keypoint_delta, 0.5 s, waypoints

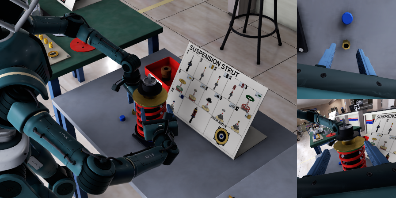R -20 1027 1218, -16 -1 99, 99 0 16, 80. L -115 1234 1503, -1 100 1, -45 -1 89, 48. Base. Camera 2022, -3 63 78, 100 4 0

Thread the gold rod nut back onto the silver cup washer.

R500501500501498500501498500 L500528499506500489495500511 B500500500
